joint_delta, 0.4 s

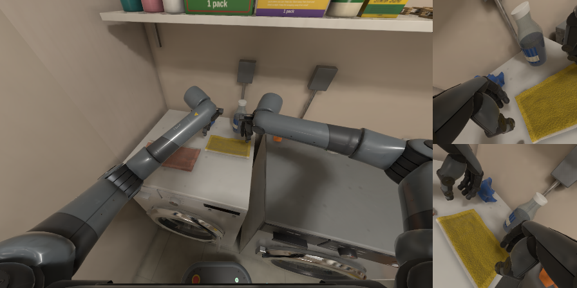R joints 64 61 -68 106 59 -64 60, 626 -139 937, -14 5 -99, 98 11 -14, 31, tips 16 23 124, 26 70 125, 6 71 125, -15 71 121. L joints 52 20 -38 81 29 -87 40, 674 51 936, -15 4 -99, -98 10 15, 32, tips 16 -23 123, 26 -71 125, 6 -71 124, -15 -71 121. Torso joints 644. Base. Head 0 46. Camera 130 0 1400, 70 0 -72, 0 -100 0

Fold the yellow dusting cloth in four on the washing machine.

R500493499499499523458499t500500500i500500500m500500500r500500500 L475518512538489491514499t500500500i500500499m500500500r500500500 B500500500
